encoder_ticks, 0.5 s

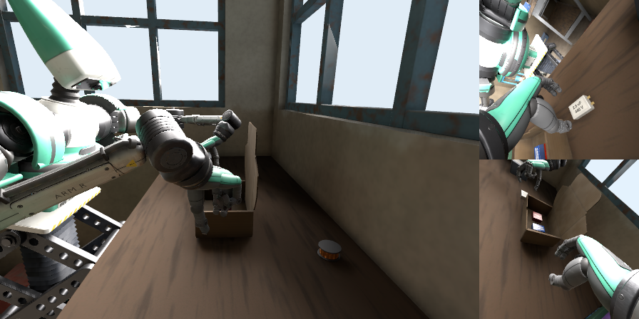R joints 39 72 -9 107 108 -74 -38, 495 -292 135, 7 15 -99, 50 85 17, 40, tips 15 19 124, 23 74 125, 6 75 125, -10 40 66, -21 39 60. L joints 100 47 -84 90 -55 109 47, 452 172 84, 0 -27 -96, 100 4 -1, 68, tips 15 -5 125, 24 -88 125, 6 -88 126, -10 -40 66, -21 -39 60. Torso joints 161. Base. Camera 509 -704 360, 8 96 -25, 100 -8 2
2486,2872,1950,3267,3282,1205,1616,40,15,19,124,23,74,125,6,75,125,-10,40,66,-21,39,60,3184,2587,1093,3077,1427,3283,2587,68,15,-5,125,24,-88,125,6,-88,126,-10,-40,66,-21,-39,60,161,0,0,2048

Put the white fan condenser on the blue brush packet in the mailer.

2490,2871,1949,3267,3281,1203,1617,41,15,19,124,23,74,125,6,74,125,-10,41,66,-21,39,60,3166,2589,1082,3065,1407,3272,2559,63,15,-9,125,24,-83,125,6,-83,126,-10,-40,66,-21,-39,60,160,0,0,2048
